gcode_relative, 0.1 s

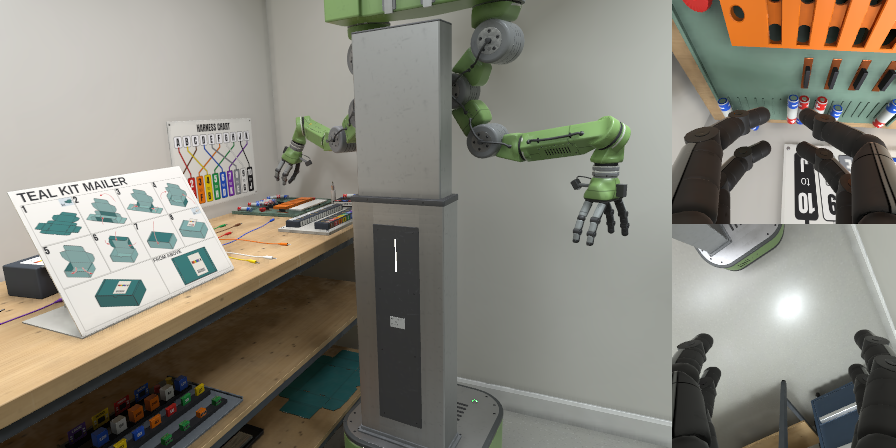R 40 -478 37, 0 0 -100, 89 -46 0, 126, tips 18 -74 147, 18 74 147, -18 74 147, -18 -74 147. L 281 745 115, -2 49 -87, -100 -9 -3, 26, tips 19 21 146, 18 -21 147, -18 -20 146, -18 21 147. Base. Camera -1335 -569 370, 82 54 -22, 54 -84 -5

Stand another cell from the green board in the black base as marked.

T2 G91 G1 X-2.9 Y11.1 Z-10.0 A2.7 B0.6 C-0.1 S25.9
